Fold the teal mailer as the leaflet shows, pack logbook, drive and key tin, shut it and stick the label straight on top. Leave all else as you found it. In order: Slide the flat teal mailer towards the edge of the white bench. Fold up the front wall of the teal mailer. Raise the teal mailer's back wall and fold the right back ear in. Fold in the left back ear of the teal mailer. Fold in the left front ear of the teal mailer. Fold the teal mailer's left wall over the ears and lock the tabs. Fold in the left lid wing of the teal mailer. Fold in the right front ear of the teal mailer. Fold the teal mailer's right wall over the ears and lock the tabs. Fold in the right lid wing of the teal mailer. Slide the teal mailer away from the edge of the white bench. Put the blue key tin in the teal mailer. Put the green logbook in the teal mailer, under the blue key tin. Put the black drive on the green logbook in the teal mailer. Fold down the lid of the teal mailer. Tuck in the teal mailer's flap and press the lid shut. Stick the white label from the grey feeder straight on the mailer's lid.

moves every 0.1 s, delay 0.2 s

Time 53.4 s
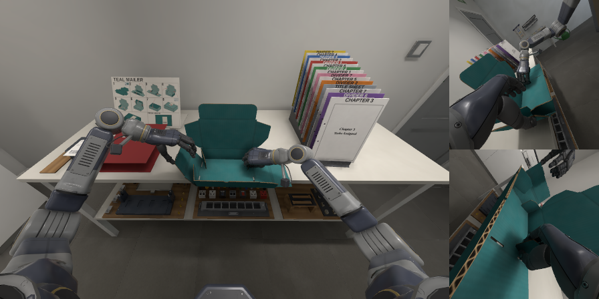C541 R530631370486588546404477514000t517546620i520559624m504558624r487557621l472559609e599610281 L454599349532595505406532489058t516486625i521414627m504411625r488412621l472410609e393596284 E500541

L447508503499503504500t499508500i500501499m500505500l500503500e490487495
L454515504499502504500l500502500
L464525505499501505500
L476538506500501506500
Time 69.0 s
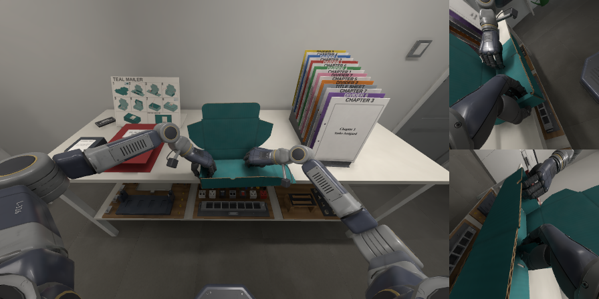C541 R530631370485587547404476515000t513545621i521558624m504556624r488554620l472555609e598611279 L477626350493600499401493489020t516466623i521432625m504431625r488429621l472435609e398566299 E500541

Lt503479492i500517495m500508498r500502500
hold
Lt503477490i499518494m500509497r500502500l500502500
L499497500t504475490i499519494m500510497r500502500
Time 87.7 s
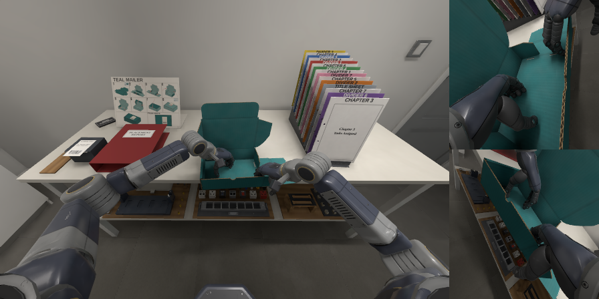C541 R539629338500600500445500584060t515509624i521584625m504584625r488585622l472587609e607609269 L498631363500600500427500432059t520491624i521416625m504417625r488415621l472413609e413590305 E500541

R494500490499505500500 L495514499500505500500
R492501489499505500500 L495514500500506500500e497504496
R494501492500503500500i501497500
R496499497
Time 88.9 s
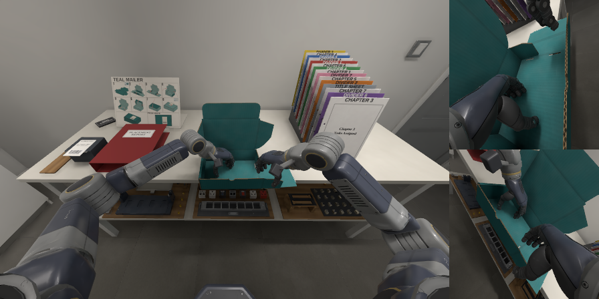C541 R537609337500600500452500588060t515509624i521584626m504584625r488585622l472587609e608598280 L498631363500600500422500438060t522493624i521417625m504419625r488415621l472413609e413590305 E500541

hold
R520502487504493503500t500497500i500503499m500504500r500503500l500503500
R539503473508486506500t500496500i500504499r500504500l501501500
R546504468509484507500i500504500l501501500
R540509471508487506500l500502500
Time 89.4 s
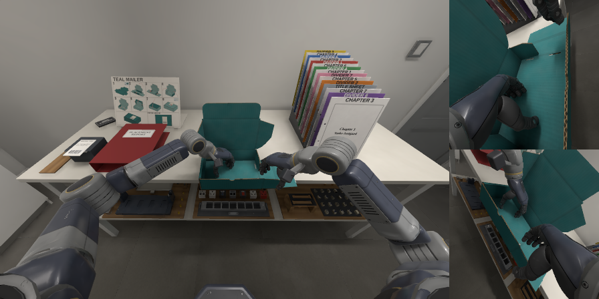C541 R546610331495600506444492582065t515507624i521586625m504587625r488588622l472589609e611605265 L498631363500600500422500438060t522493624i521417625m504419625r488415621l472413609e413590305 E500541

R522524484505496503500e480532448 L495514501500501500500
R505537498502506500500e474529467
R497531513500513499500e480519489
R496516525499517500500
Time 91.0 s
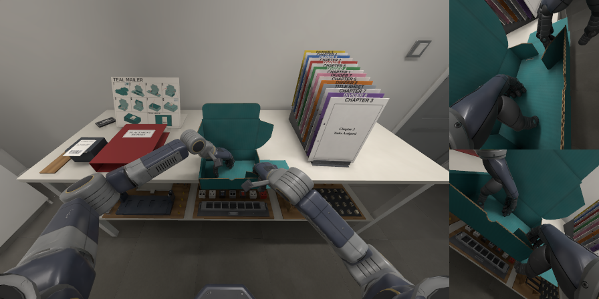C541 R532624341498598517489483598041t515522624i521584626m504572625r488572622l472576609e591621272 L498631363500600500421500438060t522493624i521417625m504419625r488415621l472413609e413590305 E500541

R497500502t501507498i500487499m500502499
R497500502t501512497i500490498
R498500502t501509498
R498500502t501509499i500491499m500494500r500496500l500495500
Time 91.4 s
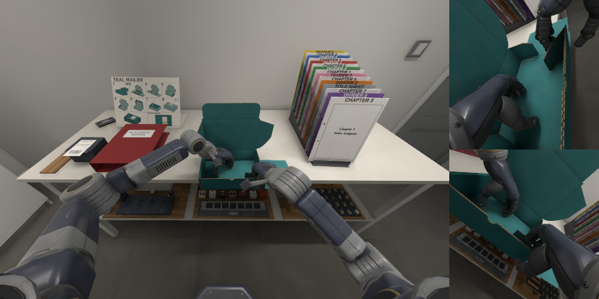C541 R531624341498598517489483598029t516528622i521572625m504574624r488572622l473575610e591621273 L498631363500600500421500438060t522493624i521417625m504419625r488415621l472413609e413590305 E500541

R497499502t500506499r500495500l500494500
Rt500505499i500493499m500494499r500495500l500494500
R497500502t500503500i500497500m500496500r500495500l500495500
R497500502t500498501i500500501m500498501r500496500l500496500
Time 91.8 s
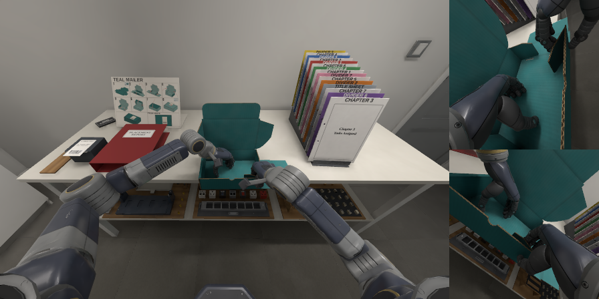C541 R531623342498599517489483598017t516534622i521565624m504568624r488567622l472569610e591621274 L498631363500600500421500438060t522493624i521417625m504419625r488415621l472413609e413590305 E500541

R497500502t501500501m500499501r500496500l500497500
R497500502t501500500m500499500r500497500l500497500
Rt501500501i500499500r500497500l500497500
Ri500498500m500499500
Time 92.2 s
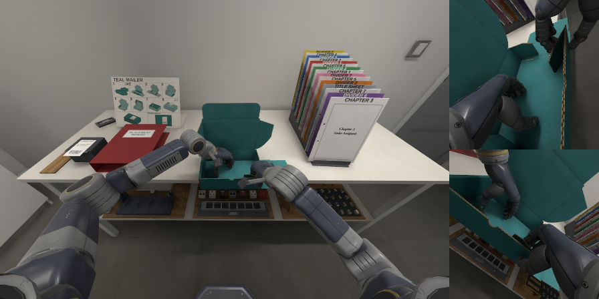C541 R530623342498598517489483598019t515531623i521565625m504565625r488562622l472564610e590620275 L498631363500600500421500438060t522493624i521417625m504419625r488415621l472413609e413590305 E500541

Rt501501500
Rm500499500r500498500l500498500
Rm500499500
Rt500501500l500499500
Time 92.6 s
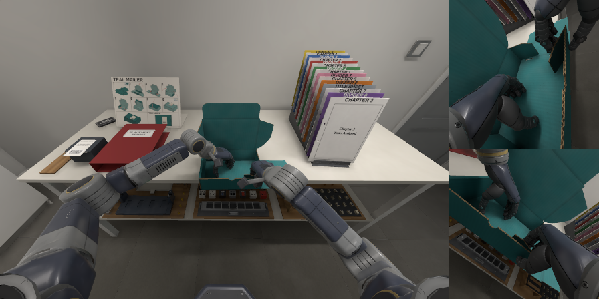C541 R530623342498598517489483598019t516531624i520565625m504564625r488559622l472561610e590620275 L498631363500600500421500438060t522493624i521417625m504419625r488415621l472413609e413590305 E500541

Rt500501500i500499500r500501500l500501500
R499497501t500499500i500501500m500502500r500502500l500502500
R499481501t500498500i500503500m500503500r500504500l500504500
R501466501501499500500t500496500i500504500m500505500r500505500l500505500
R508469502502493501500t500495500i500504500m500505500r500505500l500505500
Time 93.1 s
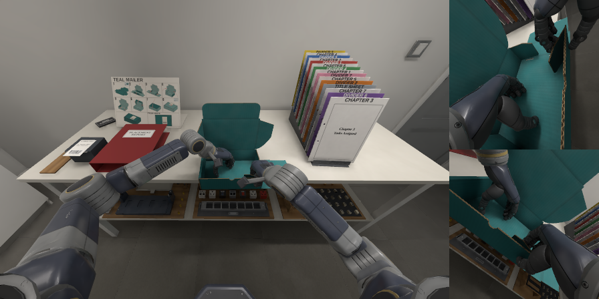C541 R529619342498598517489483598021t515529624i520566626m504565625r488561622l472563610e590619278 L498631363500600500421500438060t522493624i521417625m504419625r488415621l472413609e413590305 E500541

R516481503503486503500t500488500i500511499m500511500r500516500l501513500
R524494504505480504500t500481501i500518500m500516501r500523500l500522500e521507464
R530501505506475505500t500477501i500521500m500518501r500521501l499521499e518511454
R533504505506473506500t500484500m500516500r500515500l501513498
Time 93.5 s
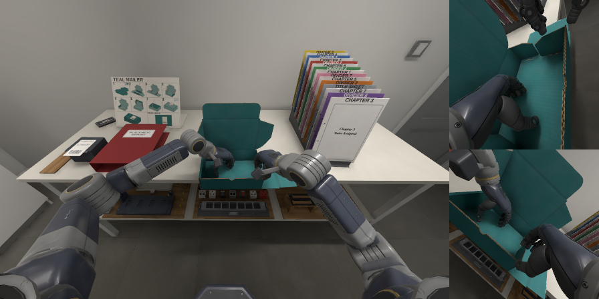C541 R536610343491597521471477593047t515517624i521579625m504578625r488578622l472579611e597617273 L498631363501600500421500438060t522493624i521417625m504419625r488415621l472413609e413590305 E500541

R533504504507473506500r500509499l501507497
R533504503507474506500
R533504503507473506500m500501500
R534505502507473505500t500499500
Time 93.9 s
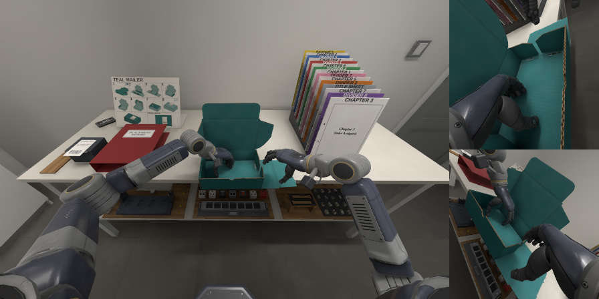C541 R550612345473593523440465572077t515501624i521593625m504593625r488594622l473591608e600620259 L498631363500600500421500438060t522493624i521417625m504419625r488415621l472413609e413590305 E500541

R535505502507473505500
R533508501507474506500
R530515502507476507500
R523530503505481508500
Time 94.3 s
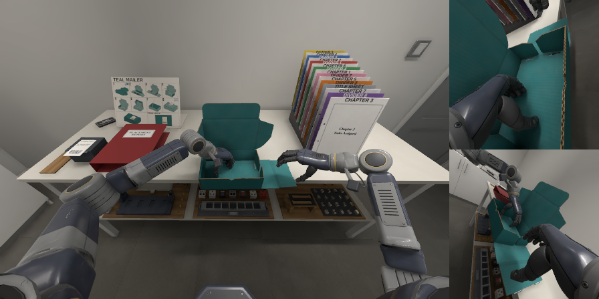C541 R565614345456588519421452539078t515500624i521593625m504593625r488594621l473591608e603616261 L498631363500600500421500438060t522493624i521417625m504419625r488415621l472413609e413590305 E500541

R515544503503486508500
R505545503502489507500e494500512
R496536502501492505500
R482519501501495502500
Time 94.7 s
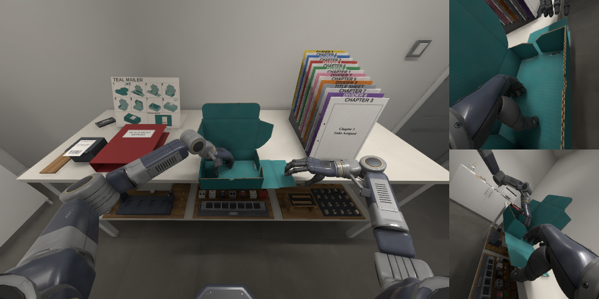C541 R572629346442580512422440516078t515500624i521593625m504593625r488594621l473591608e601615268 L498631363500600500421500438060t522493624i521417625m504419625r488415621l472413609e413590305 E500541

R471502501500498500500
R478479501499500496500
R488459501499501493500e510490501
R488451501499501492500e514484505
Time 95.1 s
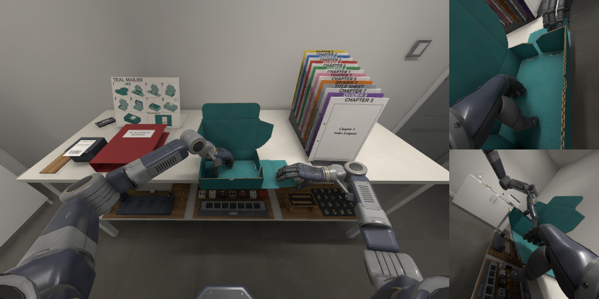C541 R563630346441580510421440513078t515500624i521593625m504593625r488594621l473591608e599617269 L498631363500600500421500438060t522493624i521418625m504419625r488415621l472413609e413590305 E500541

R480452500498500492500e511483510
R471456501498500492500e507483514
R464460501499500492500e504483517
R457467501499500492500e502482520
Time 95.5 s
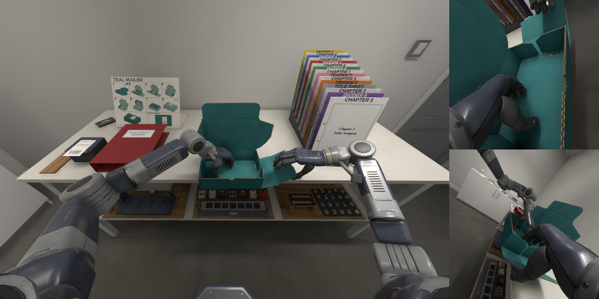C541 R556610346452587508414451514079t515499624i521593625m504593625r488594621l473591608e604609273 L498631363500600500421500438060t522493624i521418625m504419625r488415621l472413609e413590305 E500541

R456474501498500492500i500496500m500496500r500495500l499496501
R472485500498500493500i500489500m500489500r500489500l499495501
R494494501499499494500t500506501i500499500m500499500r500495500l499501500
R522500501500498495500t500512501i500500501m500502500
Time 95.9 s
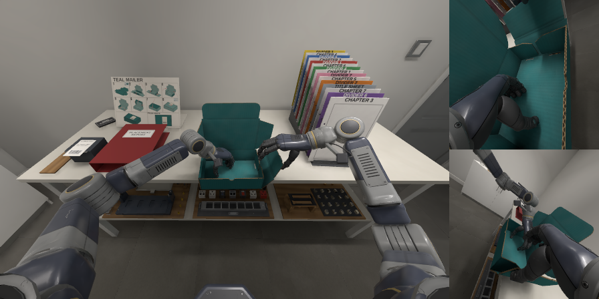C541 R540599346463593506409462515075t515499624i521588625m504589625r488589621l473585610e604602281 L498631363501600499421500438060t522493624i521417625m504419625r488415621l472413609e413590305 E500541

R544503501500497496500t500518501i500498501m500502500
R554504502499497497500t500516500i500494500e513488491
R554505502499497497500t501513498i500493499m500495499r500497500l500497500e513485493
R554505501500497496500t501511498i500491499m500492499r500495500l500495500e511485495
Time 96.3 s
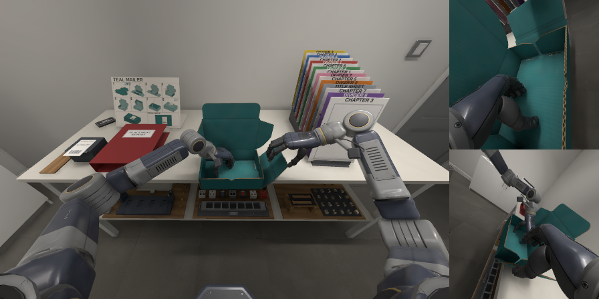C541 R556599346468595504406468512057t515515625i520584626m504589626r488588621l472590609e608597280 L498631363500600500421500438060t522493624i521417625m504419625r488415621l472413609e413590305 E500541

R553506501500497496500t499493500i501500500m500495500e509485497
R546513503499498495500e506488499
R538522504499499495500i500504500e504492500
R526535505499499494500t500496500
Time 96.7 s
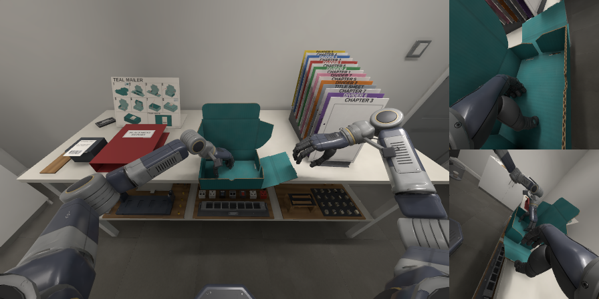C541 R579603346473596503404473508052t515515625i521581626m504583625r488583621l472585609e612591278 L498631363500600500421500438060t522493624i521417625m504419625r488415621l472413609e413590305 E500541

R515546506499499493500
R501550506500500495500
R492545504500500496500
R492527502e497509497
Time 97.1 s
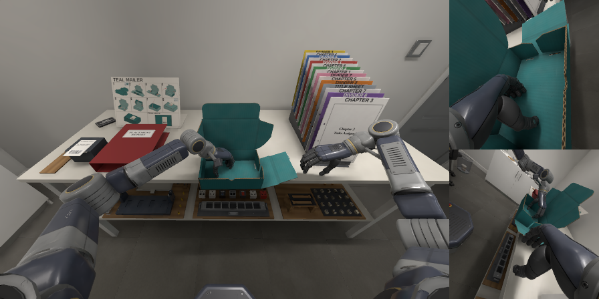C541 R587622348481598502402480508056t515511625i521582626m504583625r488583621l472585609e610595278 L498631363500600500421500438060t522493624i521417625m504419625r488415621l472413609e413590305 E500541

R496508501
hold
hold
hold
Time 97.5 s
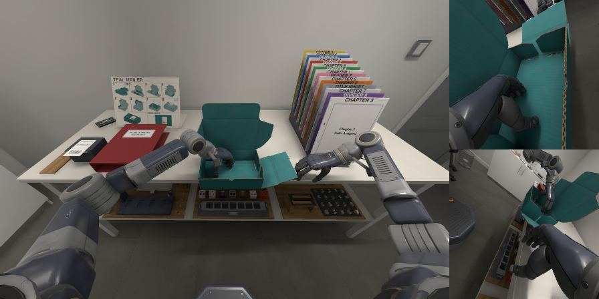C541 R586628349483598501402483507056t515511625i521582626m504583625r488583621l472585609e610597277 L498631363500600500421500438060t522493624i521417625m504419625r488415621l472413609e413590305 E500541

hold
R498499501
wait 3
R488489500500500504500
R477478500501500509500
R472473500501500511500 L495514500
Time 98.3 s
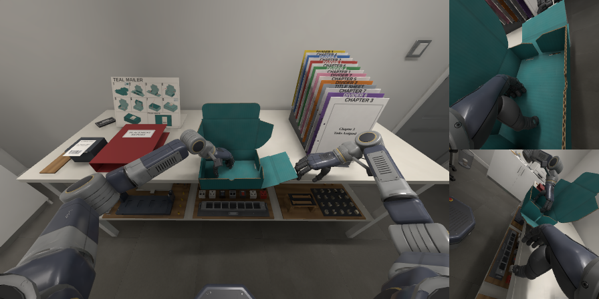C541 R584626349480598502402480508056t515511625i521582626m504582625r488583621l472585609e609597277 L498631363500600500421500438060t522493624i521418625m504419625r488415621l472413609e413590305 E500541

R471472500500500511500
R469474500500500512500
R467478500501500511500e494508501
R463482500501500507500e495506502
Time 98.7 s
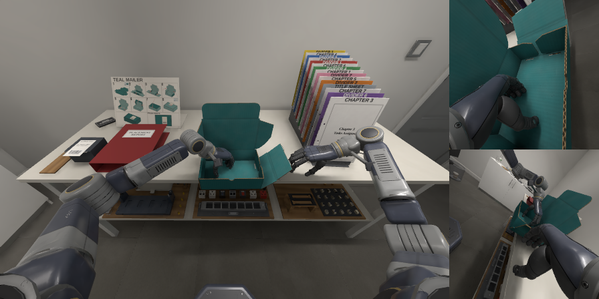C541 R571614349463593503407463507056t515511625i521582626m504582625r488583621l472585609e607600278 L498631363500600500421500438060t522493624i521417625m504419625r488415621l472413609e413590305 E500541

R459486500e494505504
R458492500
R460496500
R468499500
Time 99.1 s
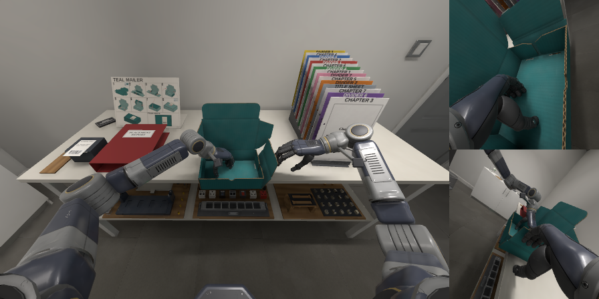C541 R554608349458591504410458507056t515511625i521582626m504582625r488583621l472585609e604603280 L498631363500600500421500438060t522493624i521417625m504419625r488415621l472413609e413590305 E500541

R475501500
R477504500
R477509500m501502500e495505501
R479514500m500501500
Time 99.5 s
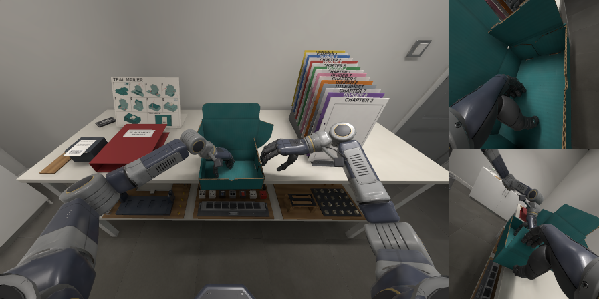C541 R542608349458591504410458507054t515511625i521579625m504582625r488583621l472585609e601606282 L498631363500600500421500438060t522493624i521417625m504419625r488415621l472413609e413590305 E500541

R482516500i501506500m500499500
R486518500m500499500
R490518501500500498500t500502500i501501500m500497500r500497500l500497500
R493514501499500492500t500504499i500495500m500500501
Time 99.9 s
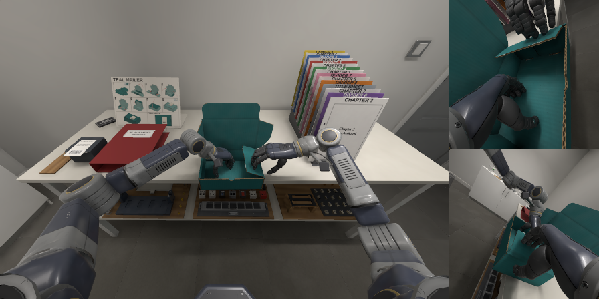C541 R535614348457590504410457507056t515511625i521582625m504582625r488583621l472585609e598609281 L498631363500600500421500438060t522493624i521417625m504419625r488415621l472413609e413590305 E500541

R493511501499500485500t501508499i499493500m500500501r500496500l500496500
R494509501499500481500t501511499i499492500m500498500
R496508501498500481500t500504500i500496500m500498500r500495500l500495500e505479515
R498505501499500488500t500504500i500495500m500496500r500493500l500493500
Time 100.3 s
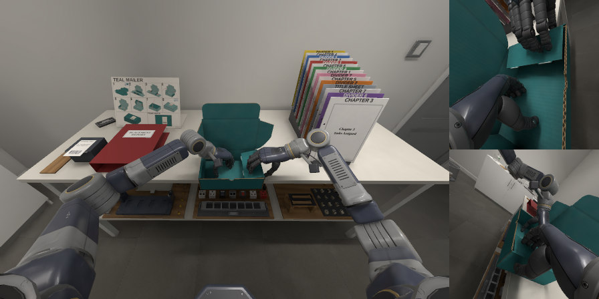C541 R533619349475597502403475507045t516519624i521576625m504581625r488579621l472580609e598606285 L498631363500600500421500438060t522493624i521417625m504419625r488415621l472413609e413590305 E500541

R499503501500500495500r500494500
Rt500502500i500498500
Rt499500500r499500500
R500502501499500499500i500501500
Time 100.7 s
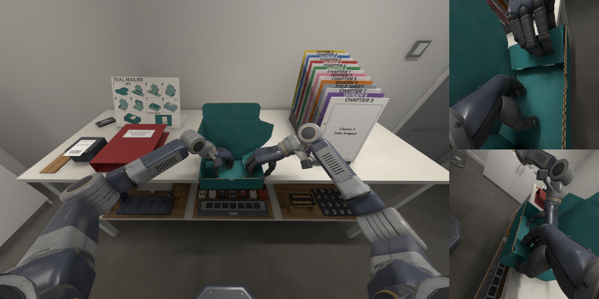C541 R533620349486599502401486508040t516520624i521573625m504577626r488573622l472574609e600601287 L498631363500600500421500438060t522493624i521417625m504419625r488415621l472413609e413590305 E500541

R500505501499500490500t500501500i500499500m500500499r501500500
R499508501499500482500t500505500i500497500m500498500r500499500l500498500
R499508501499500484500t500507499i500496499r500499500
R500507501499501490500t500506499m500497500
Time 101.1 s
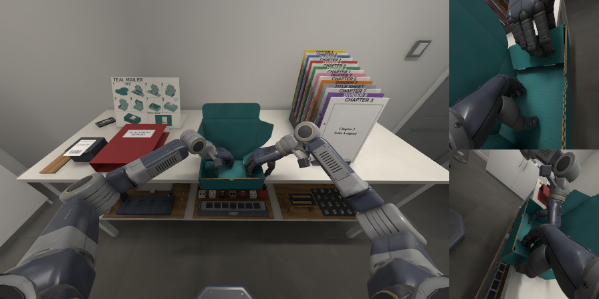C541 R533621349500600501400500507039t515521624i521573625m504577625r488573622l472573609e599597291 L498631363500600500421500438060t522493624i521417625m504419625r488415621l472413609e413590305 E500541

R501506501499500493500t500505499i500497500r500499500l500498500
R501506501499500493500
R502508501499500495500m500498500
R504509501t501503500i500497500r500499500l500499500
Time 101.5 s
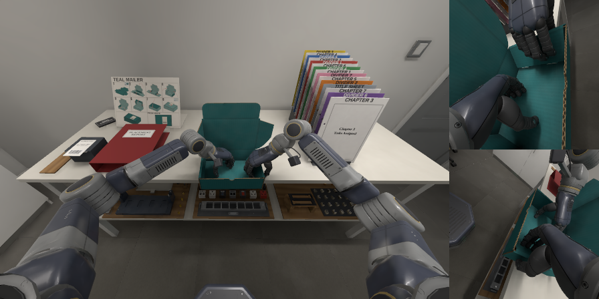C541 R534624349513599500401513508031t515526623i521570625m504574625r487572622l472571609e598594294 L498631363500600500421500438060t522492624i521417625m504419625r488415621l472413609e413590305 E500541

R506509501500500499500m500498500l500499500
R506508501t500503500i500497500l500498500
R505506500500500500500t500503500i500496500m500498500
R505505500499500501500
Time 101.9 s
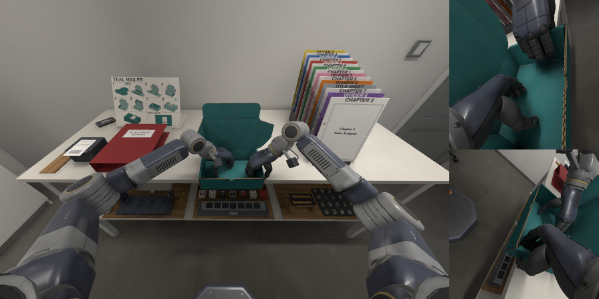C541 R536626349514599500401514508027t516529623i521570625m504572625r488572621l472569609e598595293 L498631363501600500421500438060t522492624i521417625m504418625r488415621l472413609e413590305 E500541

R505505501499500501500
hold
hold
R500501501500500500500 L500501501500500500500
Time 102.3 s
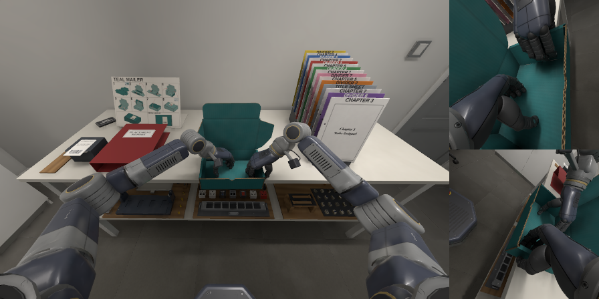C541 R536626349512599500401512507025t516531623i521570626m504572625r487572622l472568609e599596293 L498631363501600500421500438060t522492624i521416625m504418625r488415621l472413609e413590305 E500541

hold
Ri500497499
Rt500504499i500497499r500499500
Rt500507498i500494499m500497499l500497500
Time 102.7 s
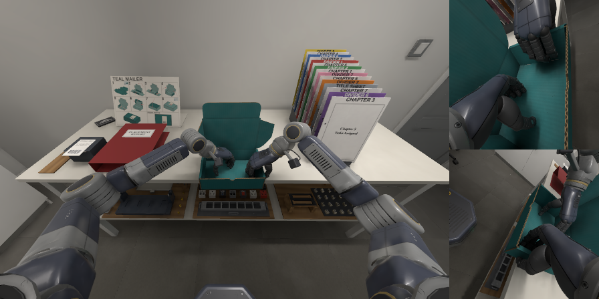C541 R536626348512599500401512507025t516530624i521569625m504571625r488571622l472568609e599596291 L498630362501600499421500438059t516491624i521417625m504419625r488415621l472413609e413590304 E500541

R502500499t500508498 L498503499
R505501499500501501500t501508498i499493499r500498500 L495510499
R507502499500501502500t501509497i499492498m500496499 L493515499501501501500
R506501499i500491498r500497499l501499500 L494516499
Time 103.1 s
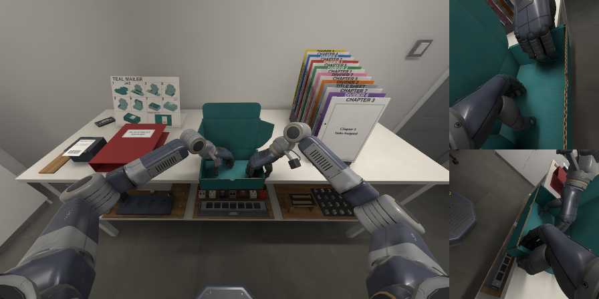C541 R536626348511599500401511508023t515532623i521569625m504571625r487571622l472566609e599596291 L498630363501600500421501438058t516490624i521417625m504417625r488415621l472413609e413590304 E500541

R505500500499500501500t502508498i500489498m500494499
R505499500t502509498
R505498500t502509497i499488497 L495516499
R506497500500501501500t502510497i500487497m500493498
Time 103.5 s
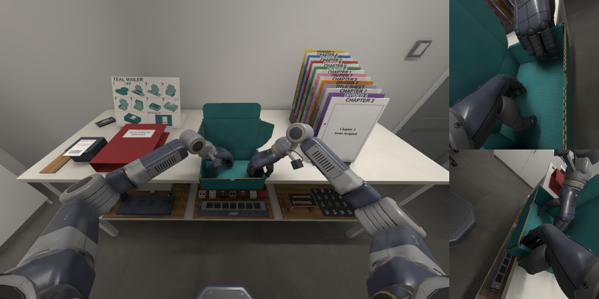C541 R537626349509600500401509507022t515534623i521570626m504572626r487571622l472567609e599597291 L498631363500600500421500439057t518489624i521417625m504416625r488415621l472413609e413590304 E500541

R506497500t502511496i500486496
R506496500500501501500t502511496i500485496m500492497r501496499l500497499
Rt502512496
R505497500t502512495i499484495m501491497
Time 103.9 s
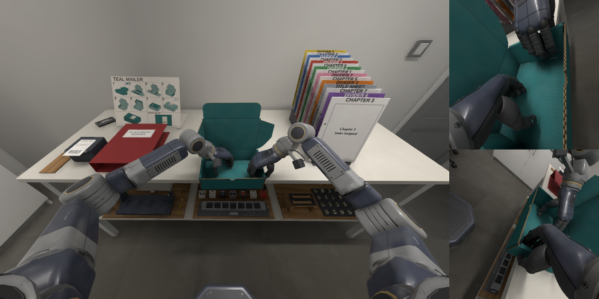C541 R537626349507600500401507507020t516535622i521569626m504572626r487572622l472567609e600597290 L498631363500600500421500439057t518488624i521417625m504416625r488415621l472413609e413590304 E500541

R505497500t502513495i499483495
Rt502514495
Rt502515494i499483495m500491497r500496499
Rt503517493i499481494m500490497r500495499
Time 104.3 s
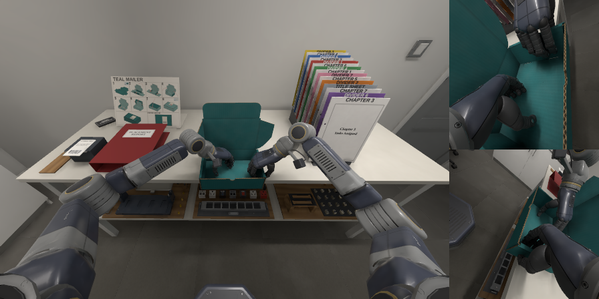C541 R537626348507600499401507507019t515536622i521569626m504571625r488571621l472567609e600597290 L498631363500600500421500439057t518488624i521417625m504416625r488415621l472413609e413590304 E500541

Rt503517493i499481494m500490497l500497500
Rt503518493i500481494r500496499
R503495500t503518492m500491497r500496499l500497500
Rt503519492i500482494m500491498l500496500
